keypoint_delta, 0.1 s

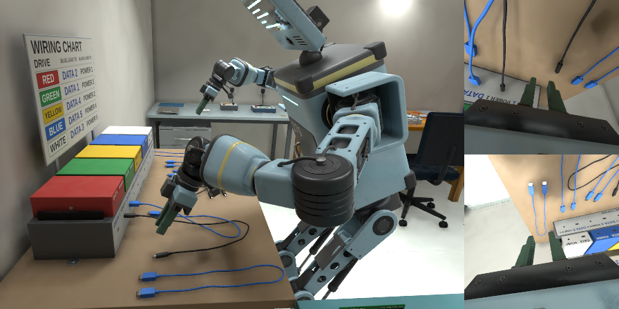R -134 276 1327, -50 86 -6, 11 0 -99, 28. L -153 421 639, -48 87 -15, 29 0 -96, 23. Base. Camera 1288, 2 34 94, 100 -5 0

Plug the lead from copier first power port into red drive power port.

R500500500500501500500501500 L517517479507501493502501492 B500500500
